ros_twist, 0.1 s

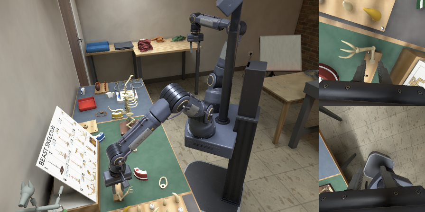R 281 -368 394, 0 -1 -100, -89 -45 0, 40. L 285 660 57, 14 0 -99, 62 78 9, 27. Base. Camera -185 1118 849, 40 -76 -51, -90 -44 -5

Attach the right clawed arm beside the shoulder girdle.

right_twist: {linear: {x: 0.000, y: 0.000, z: 0.000}, angular: {x: 0.00, y: 0.00, z: 0.00}}
right_gripper: {position: 0.040}
left_twist: {linear: {x: 0.004, y: -0.002, z: -0.061}, angular: {x: 0.00, y: 0.00, z: 0.00}}
left_gripper: {position: 0.027}
cmd_vel: {linear: {x: 0.000, y: 0.000}, angular: {z: 0.00}}
